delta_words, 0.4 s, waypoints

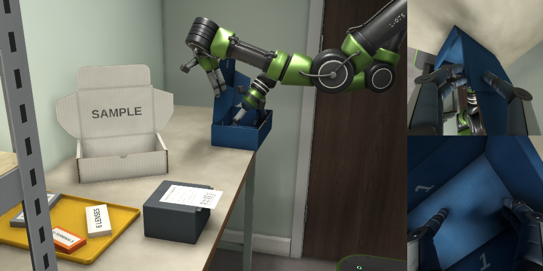R 147 458 1366, -16 96 24, 78 -3 63, 98, tips 0 -58 146, 12 57 147, -12 57 146. L 42 290 1271, 30 87 40, -29 -31 90, 31, tips 0 23 143, 12 -29 146, -12 -21 144. Base. Camera 1279, 0 33 94, 100 0 0

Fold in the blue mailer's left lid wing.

R left 7 up 4 near 1 tipaway 3 ccw 5 tipleft 3 close 1t500500500i500500500m500500501 L left 20 up 27 near 36 tipnear 4 cw 5 tipleft 14 open 43t500523502i500484500m500475501 B500500500
